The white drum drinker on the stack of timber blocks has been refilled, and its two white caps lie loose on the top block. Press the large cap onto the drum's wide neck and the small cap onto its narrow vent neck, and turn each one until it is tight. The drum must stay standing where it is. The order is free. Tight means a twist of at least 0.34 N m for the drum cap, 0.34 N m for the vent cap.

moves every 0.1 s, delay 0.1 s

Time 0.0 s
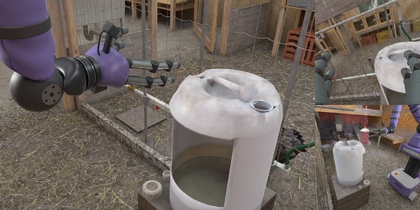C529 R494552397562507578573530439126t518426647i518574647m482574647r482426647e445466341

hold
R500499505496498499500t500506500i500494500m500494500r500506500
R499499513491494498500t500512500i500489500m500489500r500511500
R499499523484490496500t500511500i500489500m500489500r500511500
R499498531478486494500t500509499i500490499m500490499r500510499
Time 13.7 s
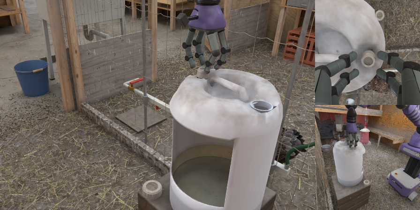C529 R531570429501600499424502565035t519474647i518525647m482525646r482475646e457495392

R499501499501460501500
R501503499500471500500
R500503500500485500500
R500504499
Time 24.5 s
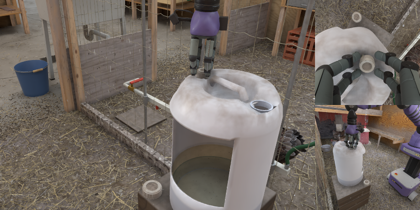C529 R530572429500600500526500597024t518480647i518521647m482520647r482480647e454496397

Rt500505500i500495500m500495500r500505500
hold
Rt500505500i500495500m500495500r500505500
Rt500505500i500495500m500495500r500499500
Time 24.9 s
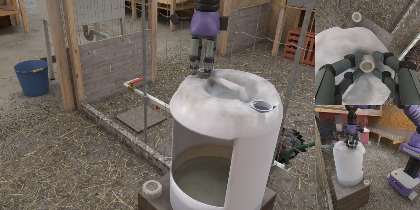C529 R530572429500600500526500597015t518485647i518516647m482516647r482483647e454496397

Rt500505500i500495500m500499500r500499500
R498499501t500505500i500495500m500501500
Rt500505500i500495500
R499500501t500505500i500495500
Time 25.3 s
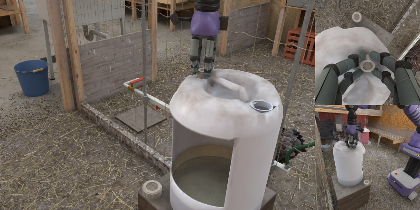C529 R530572429500600500526500597001t518493647i518510647m482517647r482482647e454495397

Rt500504500i500495500
R499500501t500501500i500498499m500497499r500503499
Rt500509495i500487493m500484494r500516494
Rt500519489i500472483m500470485r500531485
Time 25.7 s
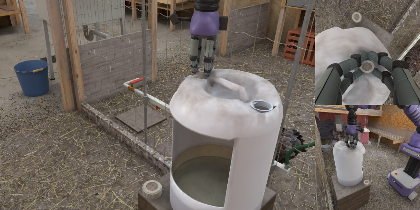C529 R530572429500600500526500597000t518495646i518507646m482514646r482484646e454495397

R501501500500503500500t500519489m500471485
R502504500500507501500t500510494i500483491m500482492r500518492
R501505500500514501500t500515491i500478487m500478488r500523488
R500505500500522500500t500517490i500475485m500477487r500524487
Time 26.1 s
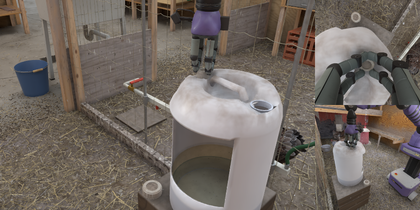C529 R531572429501600500541500591000t518496645i518506645m482510645r482487645e454497398

R499506501500531500500t500518490m500476487r500525487
R499505501500540501500i500474484m500475486r500526486e498507508
R499505500501545501500t500519489i500473483m500474485r500527485e498507509
R499505500500546501500t500520488i500472482m500473484r500528484
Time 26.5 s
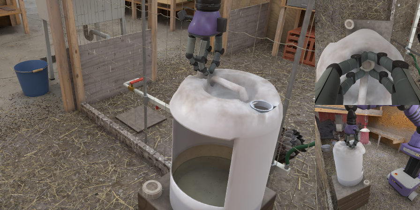C529 R531572429501600500586499552000t519496645i518506645m482511645r482488645e453498400

R499505500500546501500i500471481m500472483r500529483
R499505500500546501500t500521487i500470480m500471482r500530482
R499505500500546500500t500522486i500469479m500470481r500530482
R499505500500546500500t500523486i500468478m500469481r500531481
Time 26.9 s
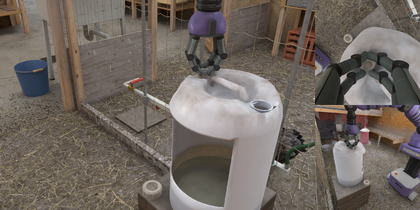C529 R531573429501600500600499493000t519496645i518506645m482510645r482489645e453500402

R499505501500546500500t500523485i500467477m500468480r500532480
R499505501500546501500t499524485i500466476m500467479r500533479
R499505501501540500500t499525484i500465475m500466478r500534478
R499505500500533500500t499525483i500464474m500465477r500534477
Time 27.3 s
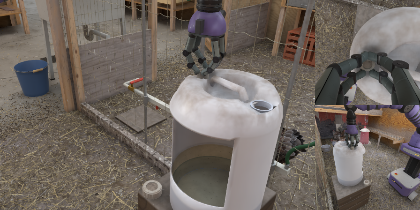C529 R531573428501600500575500434000t519496645i518506645m482510645r482489645e452501404

R498505500500526501500t500526483i500463473m500465476r500535476
R498505501500521501500t500527482i500463472m500464475r500536475
R498505501500514500500i500462471m500463474r500537474
hold
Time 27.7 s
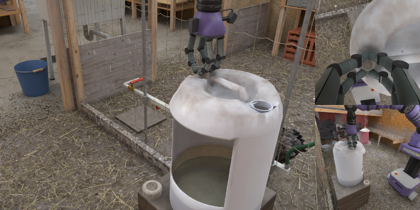C529 R531573428501600500551499414000t519496645i518506645m482510645r482489645e451502405

R498505502500501501500
hold
hold
R498506501501510501500
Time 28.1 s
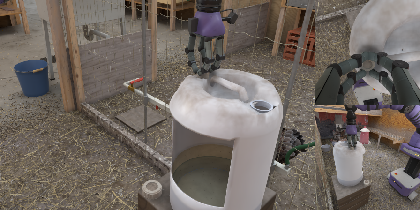C529 R531573428501600499550499413000t519496645i518506645m482510645r482490645e452502405

R498506501501518501500
R499506501500514501500
R499506502e498505504
R498506502e497503504
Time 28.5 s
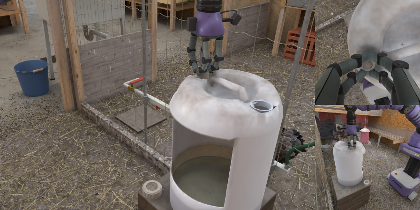C529 R531573428501600499535499406000t519496645i518506645m482510645r482490645e451503406

Re499503503
hold
hold
R498506501501511501500
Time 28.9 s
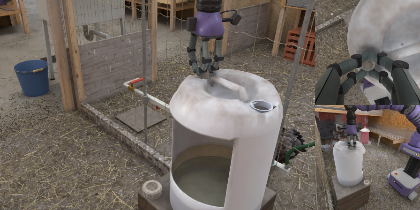C529 R531573428501600499535499406000t519496645i518506645m482510645r482490645e451503406

R498506501501519500500
R498506501500514500500
R498506502500506501500
hold
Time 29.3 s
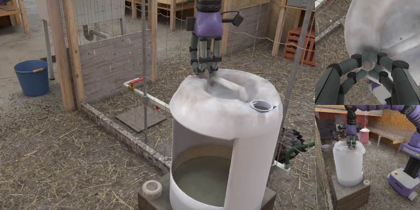C529 R531573428500600499519499402000t519496645i518506645m482510645r482490645e451503407

hold
R498506501500508500500
R499506500500513501500
R498506501500510501500
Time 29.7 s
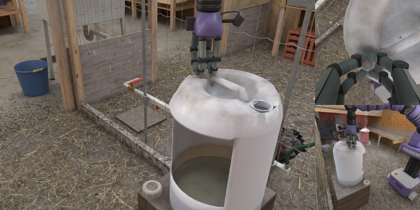C529 R531573428500600499510499400000t519496645i518505645m482510645r482490645e451503406

hold
hold
R498506502501508501500
R498506502501513501500
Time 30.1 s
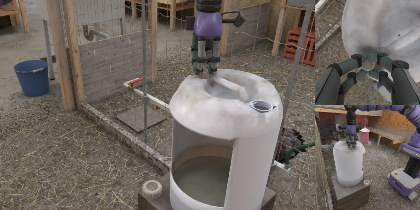C529 R531573428500600499505499400000t519496645i518505645m482510645r482490645e451504407

R498506502501510500500
hold
R498506501
R499506500500506501500
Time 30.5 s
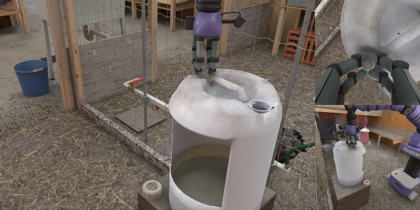C529 R531573429501600500501500400000t519496645i518505645m482510645r482490645e451503407

hold
hold
R499502500500503500500t499526482i500463472m500464474r500535475
R499499500500501500500t499511492i500478486m500478487r500521487
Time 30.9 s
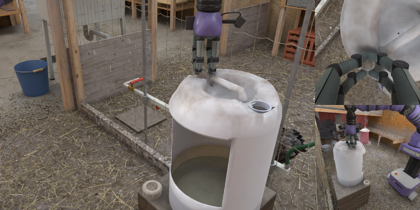C529 R531573429500600499502499400000t519496645i518505645m482510645r482490645e451504407

R499498500500501500500t499480502i500514501m500512501r500488501
R497495500t500461503i500541502m500537502r500463502
R495485499501499499500t500463504i500548502m500543502r500457502
R493477496500493497500t500471499i500539500
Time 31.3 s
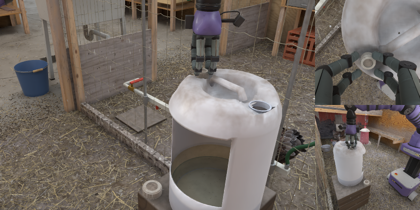C529 R530570429501600499505499400056t519463648i518535648m482537648r482462648e449501407

R489479495499486496500t500487498i500518498m500513499r500487499
R483483496498478496500t500494499i500503500
R475491496496470495500
R470500496494464494500r500501500
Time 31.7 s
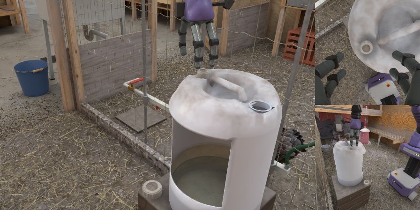C529 R523563426508600498537495407085t518450647i518551647m482551647r482449647e438488409

R467504497493461493500e458470506
R466504496492459493500i500499500
R464504495492459493500
R465505497492459494500
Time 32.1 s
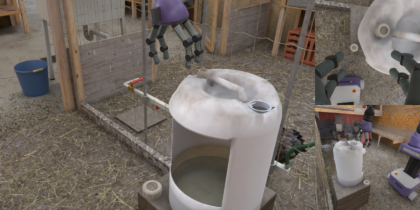C529 R509565424521598496582480447084t518450647i518550647m482551647r482450647e420474408

R466506497492458494500
R468508497492458494500
R472516497491459495500
R477525497490460496500
